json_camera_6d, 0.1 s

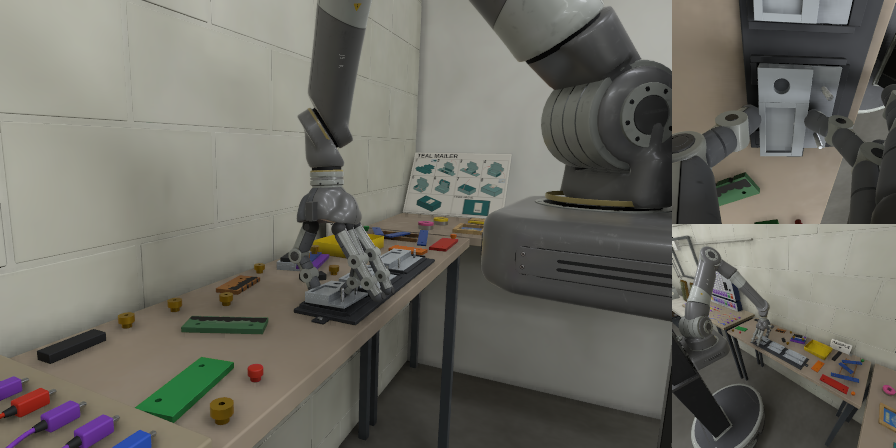R -11 108 818, 3 99 10, 88 2 -47, 41, tips 0 -34 175, 30 99 175, 0 30 177, -30 105 172. Base. Camera 1085, 1 -99 -17
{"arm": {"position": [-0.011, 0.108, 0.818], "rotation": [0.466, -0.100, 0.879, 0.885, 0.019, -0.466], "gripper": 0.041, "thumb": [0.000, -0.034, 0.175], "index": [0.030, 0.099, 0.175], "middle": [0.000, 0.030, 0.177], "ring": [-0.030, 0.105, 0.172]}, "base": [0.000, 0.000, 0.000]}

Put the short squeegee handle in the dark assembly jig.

{"arm": {"position": [-0.010, 0.109, 0.819], "rotation": [0.466, -0.135, 0.874, 0.883, 0.018, -0.468], "gripper": 0.026, "thumb": [0.000, -0.016, 0.170], "index": [0.030, 0.099, 0.175], "middle": [0.000, 0.004, 0.168], "ring": [-0.030, 0.108, 0.170]}, "base": [0.000, 0.000, 0.000]}
